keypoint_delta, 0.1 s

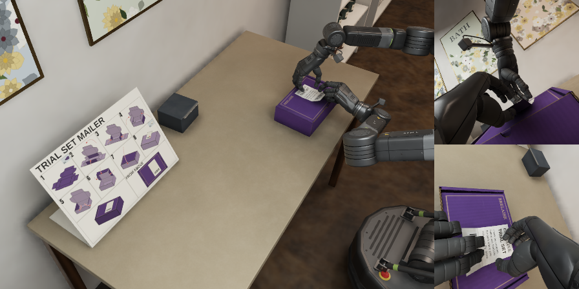R 355 994 1255, 21 98 3, -97 21 -14, 39, tips 15 19 124, 21 73 125, 4 74 125, -13 75 122, -28 77 109. L 401 981 1197, -69 47 56, 36 88 -30, 18, tips 15 -30 125, 23 -63 125, 6 -64 126, -10 -40 66, -21 -39 59. Base. Camera 1089, 0 73 69, 100 0 0

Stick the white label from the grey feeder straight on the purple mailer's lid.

R501511501505498500496500499t500500500i500501500m500500500r500500500l500500500 L501500500498495501501503499t500500500i500500500m500500500r500500500l500500500 B500500500
